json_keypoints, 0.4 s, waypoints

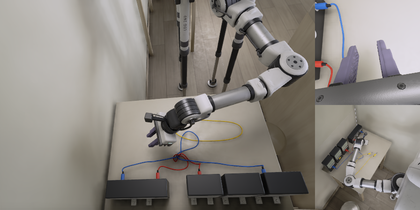R 721 -354 108, 11 -64 -76, -99 -16 0, 30. Base. Camera 949 -243 782, -49 -10 -87, 4 99 -14
{"arm": {"points": [707.7, -277.2, 199.8, 745.3, -349.5, 108.2, 696.0, -357.6, 108.0]}, "base": [0.0, 0.0, 0.000]}

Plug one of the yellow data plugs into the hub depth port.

{"arm": {"points": [717.6, -236.1, 192.5, 714.4, -317.6, 100.9, 667.6, -300.2, 100.7]}, "base": [0.3, -0.1, 0.000]}
